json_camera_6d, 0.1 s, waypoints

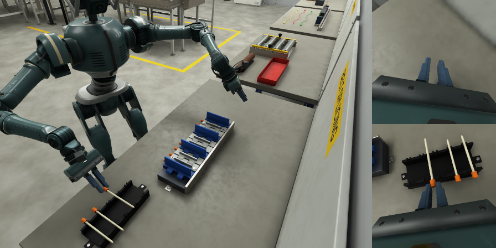R -279 212 757, 55 81 21, -53 53 -67, 11. L 271 -125 1058, 60 64 47, -4 62 -79, 18. Base. Camera 707, 1 -78 -62
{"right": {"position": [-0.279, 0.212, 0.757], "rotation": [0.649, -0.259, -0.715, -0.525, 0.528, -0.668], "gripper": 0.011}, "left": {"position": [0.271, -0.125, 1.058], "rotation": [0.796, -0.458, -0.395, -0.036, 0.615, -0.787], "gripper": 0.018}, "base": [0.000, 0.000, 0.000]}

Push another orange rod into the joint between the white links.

{"right": {"position": [-0.259, 0.142, 0.829], "rotation": [0.653, -0.261, -0.711, -0.516, 0.534, -0.670], "gripper": 0.000}, "left": {"position": [0.271, -0.126, 1.058], "rotation": [0.795, -0.453, -0.404, -0.048, 0.616, -0.786], "gripper": 0.018}, "base": [0.000, 0.000, 0.000]}
